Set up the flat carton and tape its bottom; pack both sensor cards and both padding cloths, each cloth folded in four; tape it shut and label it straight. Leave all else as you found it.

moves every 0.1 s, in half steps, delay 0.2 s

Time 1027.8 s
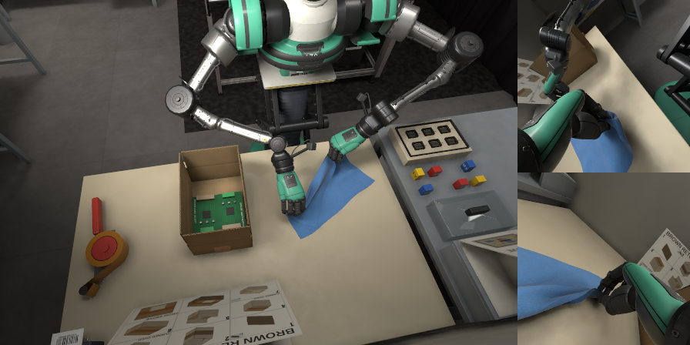C559 R531719347508596474529473408000t517545622i522559625m505558625r488553621l473556609e440670415 L567711395500600500597500526000t513458625i522447626m502450625r487453622l473451610e657648447

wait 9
L504490498500496500500
L509482492500492500500
L515474486500488500500
L519472482500486500500
L523480477500484500500
L525490474500482500500
L526498473500480500500
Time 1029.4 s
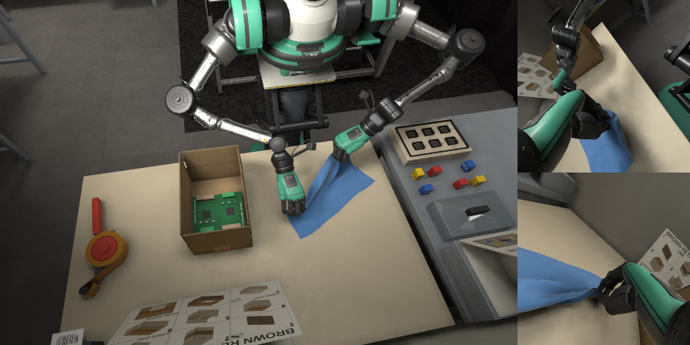C559 R531719347508596474529473408000t517545622i522559625m505558625r488553621l473556609e440670415 L569706392500600500594500533000t513458625i522447626m502450625r487453622l473451610e658646449

L526500470500480500500
L526500470500480500500
L526500470500482500500
L526504470500484500500
L523512470500486500500
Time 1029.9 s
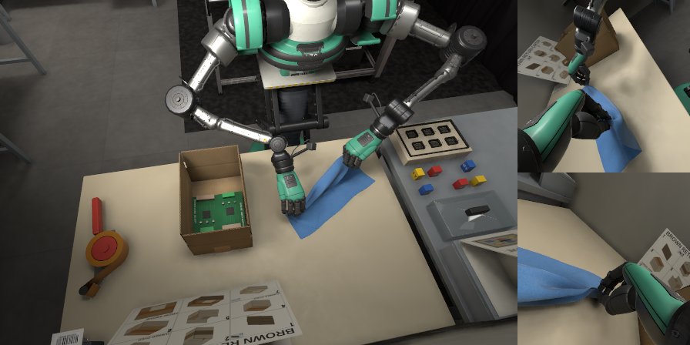C559 R531719347508596474529473408000t517545622i522559625m505558625r488553621l473556609e440670415 L576705384500600500587500549000t513458624i522447626m502450625r487453622l473451610e659645451

L521518473498486499500e497498495
L521524473498486499500
L521526476498488499500
L518528479500490500500
L517526478
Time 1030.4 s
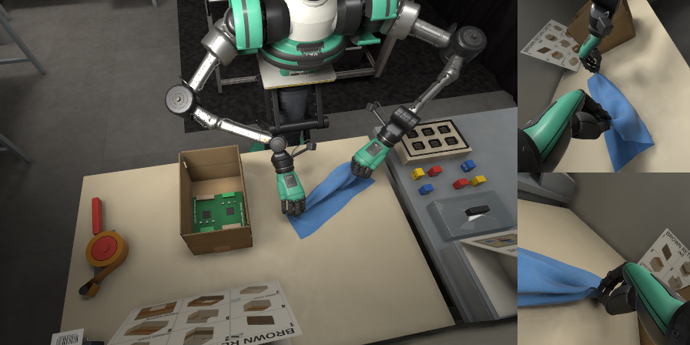C559 R531719347508596474529473408000t517545622i522559625m505558625r488553621l473556609e440670415 L582708377500600500580500560000t513458624i522447626m502450625r487453622l473451610e659645450

L517528480
L514528483
L512526486
L509520489
L505514494
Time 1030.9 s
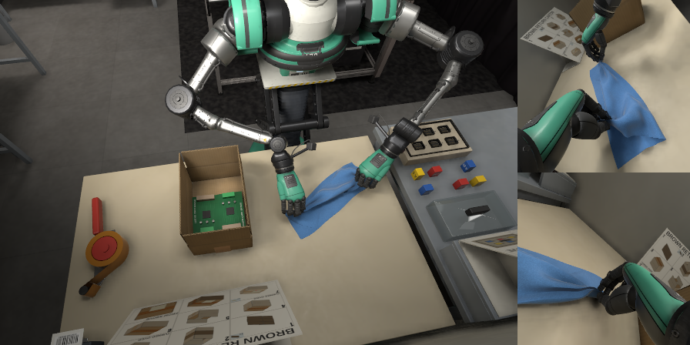C559 R531719347508596474529473408000t517545622i522559625m505558625r488553621l473556609e440670415 L586716371500600500577500564000t513458624i522447626m502450625r487453622l473451610e658648448

L503506497
hold
hold
L502496501t507461477i496526487m503512494l500499500
L503490503500498500500t506469484i497520491m503509495r500499500l500498500
